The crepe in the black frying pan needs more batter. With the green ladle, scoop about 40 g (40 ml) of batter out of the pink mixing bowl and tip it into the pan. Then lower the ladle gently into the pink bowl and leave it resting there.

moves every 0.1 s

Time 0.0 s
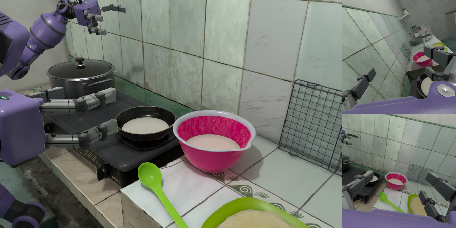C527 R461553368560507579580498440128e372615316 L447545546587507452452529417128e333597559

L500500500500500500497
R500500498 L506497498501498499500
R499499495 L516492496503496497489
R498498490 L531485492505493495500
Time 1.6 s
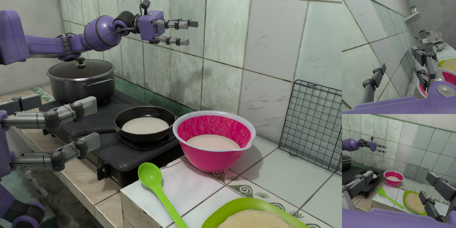C527 R458549350561507579580498439128e370611312 L516548496590501455456517412079e390579564

L527530442496509512496
L523530441497509512500
L519529439498509512500
L514530437500510512500e540506471
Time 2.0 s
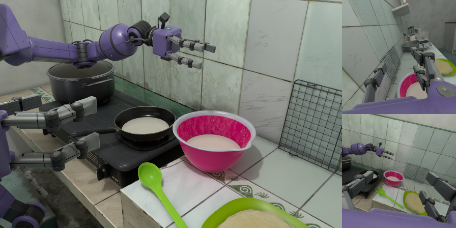C527 R458549351561507579580498439128e370611312 L525561470581514444443505418075e410583553

L509530436501510512494e537503471
R499500500 L504529435502510513500
L502529435503510513500
L500529435504510512500
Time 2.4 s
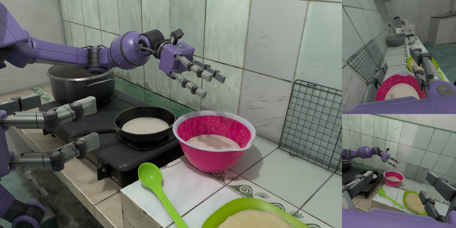C527 R458549351561507579580498439128e370612312 L527574442568530434431496428069e426585538

L497530435505510512494
L490531436507510512500
L484531438509510512500
L481531440510509511500
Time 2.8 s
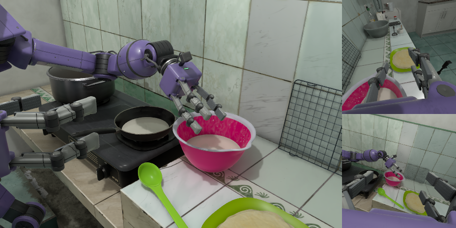C527 R458549351561507579580498439128e370612312 L524586417553546429423491437063e439586520

L481532441511509511495
L479533444512509511500
L477532449514509510500
L475532457517508509500
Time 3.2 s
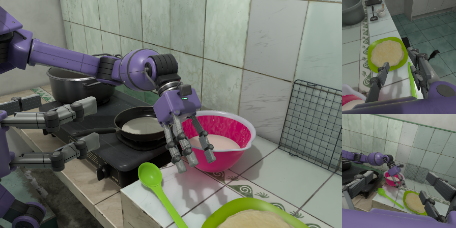C527 R458549351561507579580498439128e370612312 L513602390532569436416490447058e447583500

L474533465520507508500
L474532471522506507500
L475530475522505506500
L480524483523504505500
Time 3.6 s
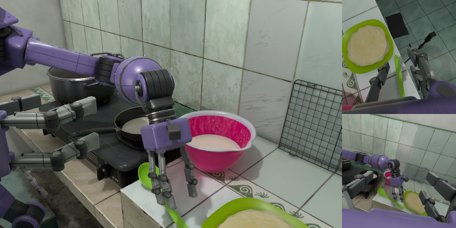C527 R458549351561507579580498439128e370612312 L501617377520590461412498452058e452577479

L486516493523502502500
L493507502523499499500
L498502510524498498500
L501498513523498497500
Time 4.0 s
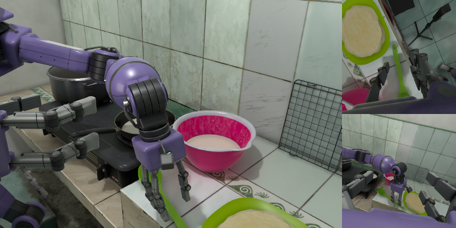C527 R458549351561507579580498439128e370612312 L499619379521598495413517454058e452567461

L501498513522497496500
L501498510518497497500
L500498507513498498500
L500499505508499499500
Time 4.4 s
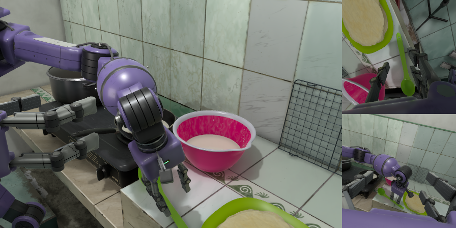C527 R458549350561507579580498439128e370612312 L499618383525595520415531457058e450561449

hold
hold
hold
hold
L500501500499500500496
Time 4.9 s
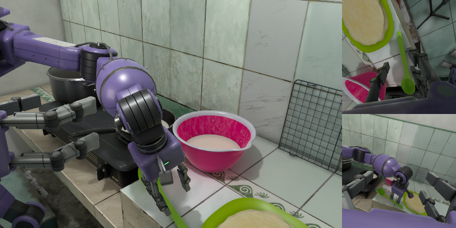C527 R458549350560507579580498439128e370612312 L499618384525595521415532457058e449561448

L501504500499500502500
L502508501498500505492
L503515502495500508500
L504521503493500511492
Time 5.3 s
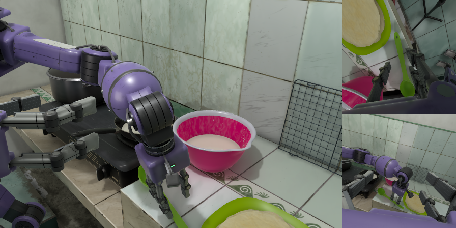C527 R458549350561507579580498439128e370612312 L500624384516597516413521456048e449563448

L505523504493499513500
L504523503493499513500
R500500499 L503522502494500509500
L502520502496500506500
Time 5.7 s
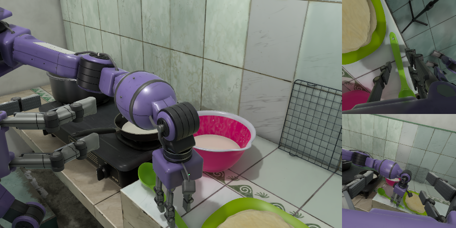C527 R458549350561507579580498439128e370612312 L502634386499600507411502454046e448567445

L502517501
L501513500500500500497
L500509499
L500506500
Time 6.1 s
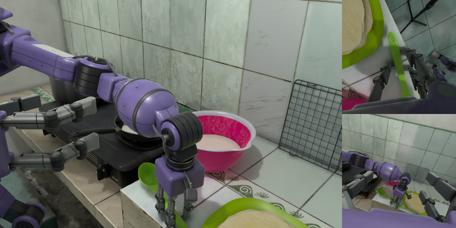C527 R458549350560507579580498439128e370612312 L502639386497600506411500454046e446569443

hold
L501502501
hold
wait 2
L501502501501499500500
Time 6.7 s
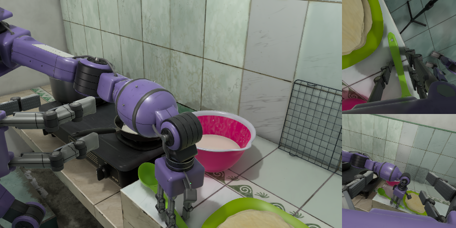C527 R458549350560507579580498439128e370612312 L502639386497600505411500455043e446570443

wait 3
L501503501
hold
L501504501
L501504501501499500460
L501504501501499500460
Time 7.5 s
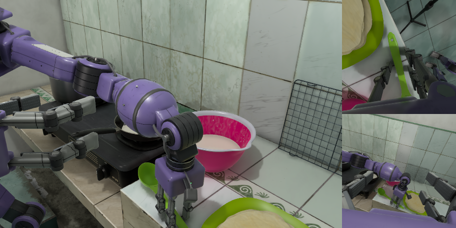C527 R458549350560507579580498439128e370612312 L502639386497600505411499454043e446570443

L501504501501500499460
hold
hold
L502504502501499500468
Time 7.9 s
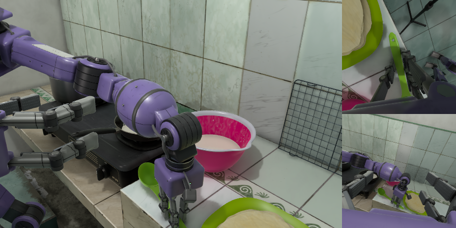C527 R458549350560507579580498439128e370612312 L502639385497600505411500455021e446570443

L501504502501499500500
hold
L501504502
hold
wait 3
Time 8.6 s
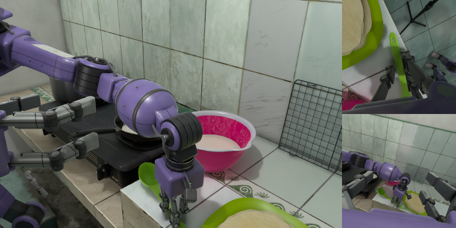C527 R458549350560507579580498439128e370612312 L502639385497600505411500454021e446570443

L501499501
L501495502
L500485501500500499500
L500474500497500498500
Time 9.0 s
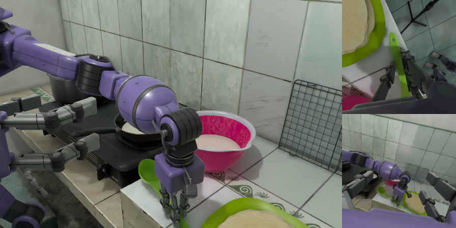C527 R458549350560507579580498440128e370612312 L502635386499600505411501454021e447569445

L500463500495500497500
L499456500493500495500
L499451500491501494500
L498450501491501494500
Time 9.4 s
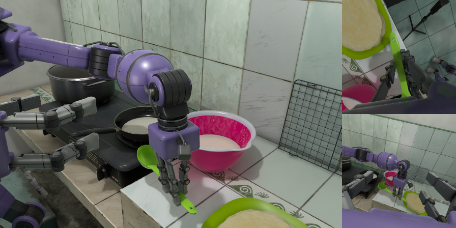C527 R458549350560507579580498440128e370612312 L502614386507599493411503455021e453563459

L498450502491501493500
L499452503490501493500
L505456507490501494500
L512463513491500495500
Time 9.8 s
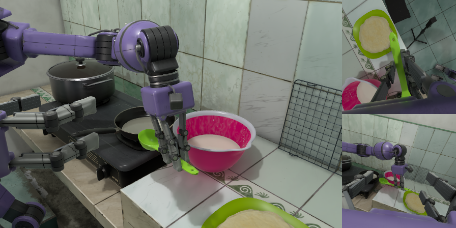C527 R458549350560507579580498440128e370612312 L503594388518596478411506455021e455557473

L521472519492500496500
L528480525493501496500
L534485530493500496500e499503523
L536488532492500496500e499504522
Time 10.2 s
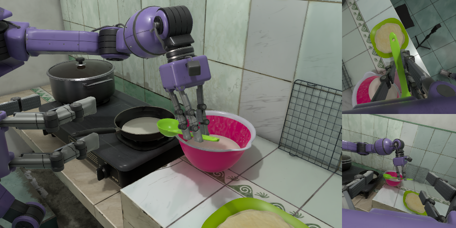C527 R458549350560507579580498439128e370612312 L516585400523592467411506454021e455556484

L537489533492500496500
L537488533493500496500
L536489533493500496500
L535489533493500496500
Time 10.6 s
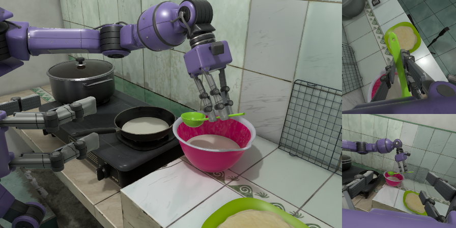C527 R458549350561507579580498439128e370612312 L532580414528586456411505454021e455556492

L532491530494500496500
L527492525495500497500
L518494517497500498500
L511496510498499498500
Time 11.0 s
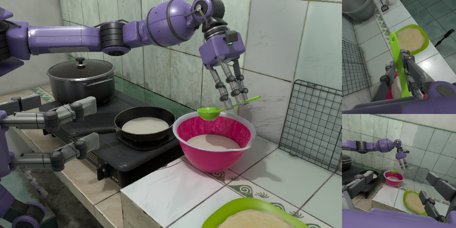C527 R458549350561507579580498439128e370612312 L543577424530581450411505454021e454554494

L505498504499499499500
hold
hold
hold
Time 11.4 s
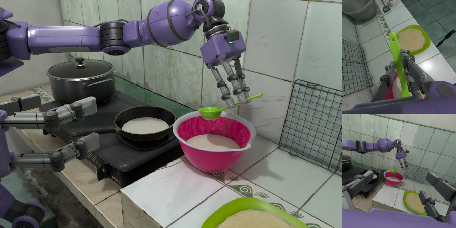C527 R458549350560507579580498440128e370612312 L544577425531581450412505454021e454554494

L500500500
L500503500
L499506501499500499500
L499513502496500498500
L499522505494500498500
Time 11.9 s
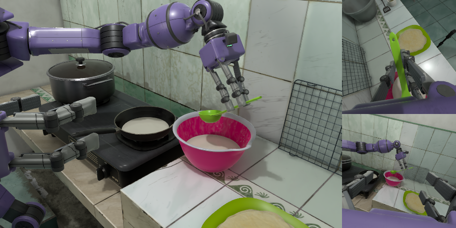C527 R458549350560507579580498440128e370612312 L543579425532579448412506454021e454557497

L499530507493501498500
L498535506493501497500
L498535505494500497500
L498533504496500499500
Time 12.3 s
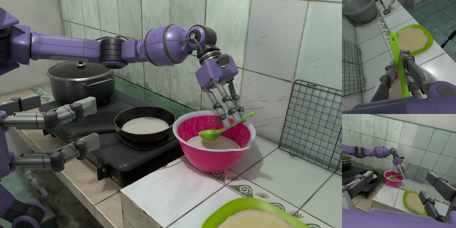C527 R458549350560507579580498440128e370612312 L543594428535572440412505454021e450570505

L499528502
L499523501501500500500
L499516500
L500509500501500500500
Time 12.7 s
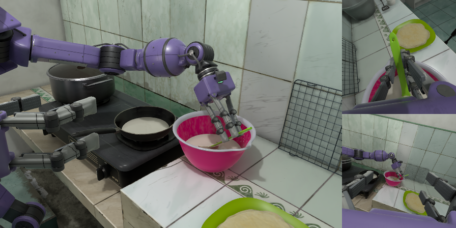C527 R458549350560507579580498440128e370612312 L542604428535572440411505454021e448576506

L500505500501500501500
hold
L500500500501500501500
L500500500
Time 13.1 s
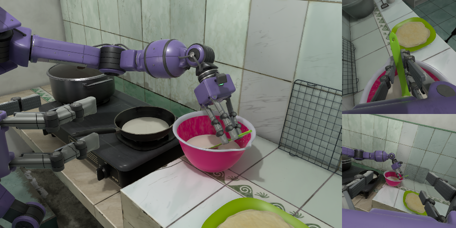C527 R458549350560507579580498439128e370612312 L542606428534573441411504454021e449575505

L500500500501500500500
L500501500
L501500500501500500500
L501500500501500501500
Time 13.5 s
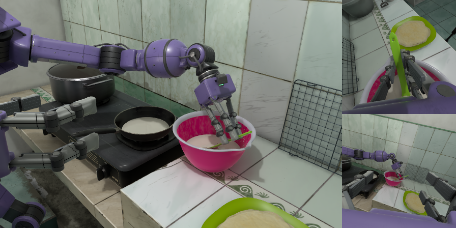C527 R458549350560507579580498439128e370612312 L542606428534574442411505454021e449575505

L500499499502500501500
L499498499502500501500
L500497500502500501500
L500496500502500501500
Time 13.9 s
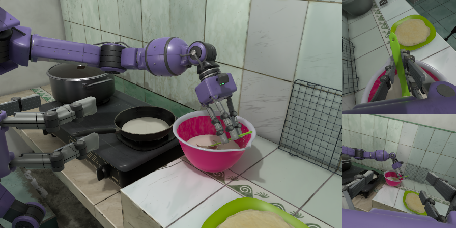C527 R458549350560507579580498439128e370612312 L542605428533576444411504454021e450573503

L500494500502500501500
L500493499
L500493499
L500492499
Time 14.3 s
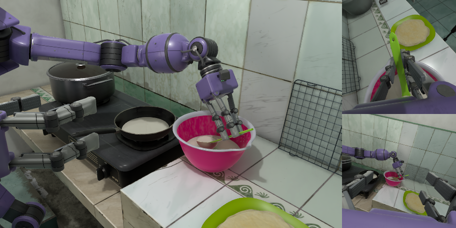C527 R458549350560507579580498439128e370612312 L542602428532577445411504454021e450571502

L501491500
L501490500
L500491499
L500491499501500500500
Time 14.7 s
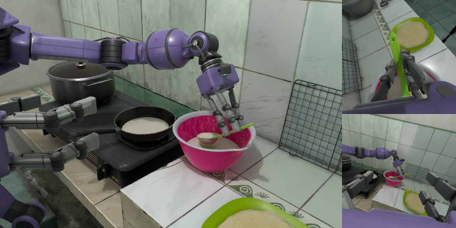C527 R458549350560507579580498439128e370612312 L543598428532577445411504454021e451569502

L500492499502500501500
L501492498504500502500
L501494495506500503500
L501495494509500504500
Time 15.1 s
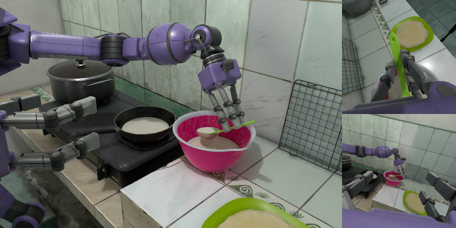C527 R458549350561507579580498439128e370612312 L543595426530581449411504454021e453564498

L500495495511500505500
R500500500 L500495494511500505500
L500495495511500505500
L499493496510500504500
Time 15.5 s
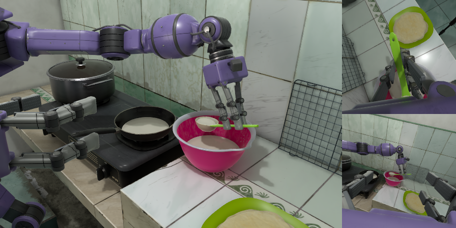C527 R458549350561507579580498439128e370612312 L543593424523590463411505455021e455555485

L498490497508499503500
L498488499506499502500
L499489499504500502500
L499493500
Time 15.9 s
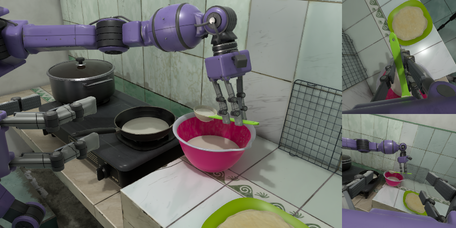C527 R458549350561507579580498439128e370612312 L542589423520594472411506455021e456548476

L499496499501500500500
hold
hold
hold
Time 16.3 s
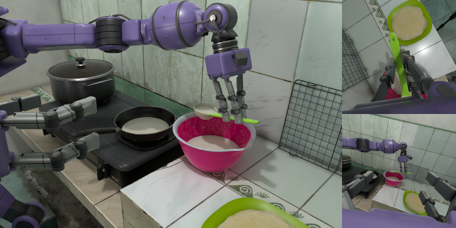C527 R458549350560507579580498439128e370612312 L542588423520594472411506455021e455547476

hold
hold
hold
hold
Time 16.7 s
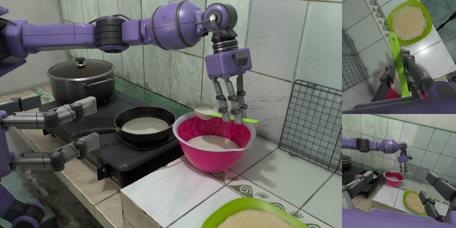C527 R458549350560507579580498440128e370612312 L542588423520594472411506455021e455547476

hold
hold
hold
hold
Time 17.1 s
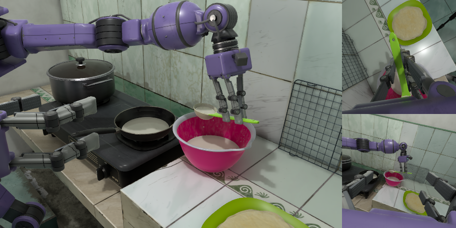C527 R458549350560507579580498439128e370612312 L542588423520594472411506455021e455547476

hold
hold
hold
hold
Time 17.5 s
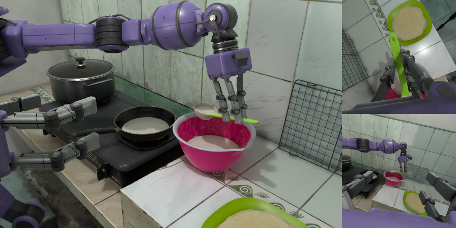C527 R458549350560507579580498439128e370612312 L542588423520594472411506455021e455547476

hold
hold
hold
hold
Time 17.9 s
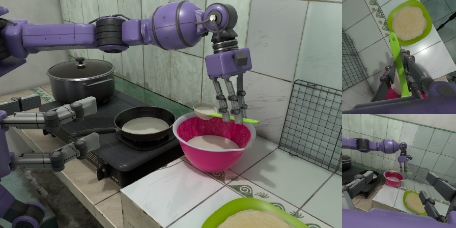C527 R458549350560507579580498439128e370612312 L542588423520594472411506455021e455547476

L499499504501498501500
L497500510501496501500
L495500519500492500500
L493501527500488500500
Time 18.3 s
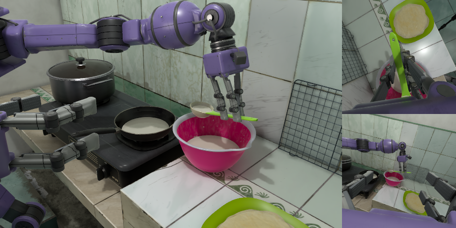C527 R458549350560507579580498440128e370612312 L541588427522594475414506449021e455549482

L491500535500485500500
L489500539500483501500e492512543
L487501542500482501500
L486503543500483501500
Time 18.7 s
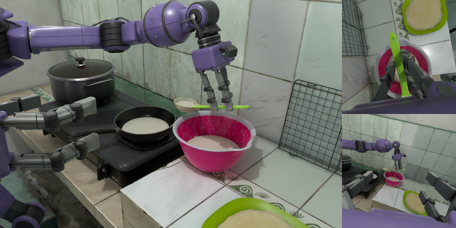C527 R458549350560507579580498440128e370612312 L537588444528594481430506429021e453554502

L485505544501484500500
L484508544503485499500
L483512544504487498500
L483514544504488498500
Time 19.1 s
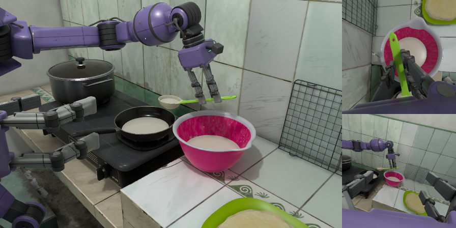C527 R458549350560507579580498440128e370612312 L530591464534593491449510415021e445557521

L482515545504488497500
L481514544505488497500
L481514544505489497500
L481513542505489497500
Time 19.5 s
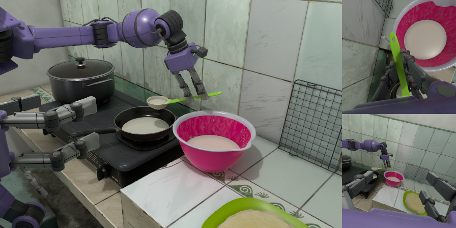C527 R458549350560507579580498440128e370612312 L521598484541591504466519408021e435559537

L482510536506490496500
L485506527508491494500
L488501515510493492500
L491498504512495491500
